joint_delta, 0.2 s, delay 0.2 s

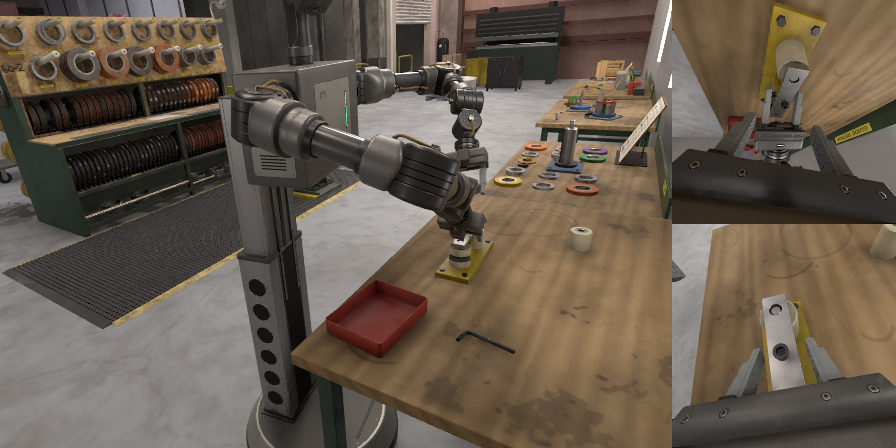R joints 78 14 -112 100 -21 -15 -97, 474 92 80, 13 69 -71, 98 -18 0, 56. L joints 90 53 -104 124 -39 -1 58, 458 161 182, 13 -63 -77, 97 -8 23, 72. Torso joints 855. Base. Camera 577 -1005 592, -38 83 -40, 92 39 -7

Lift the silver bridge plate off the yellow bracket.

R499500500500500500499460 L492538488493553546091500 B500500500
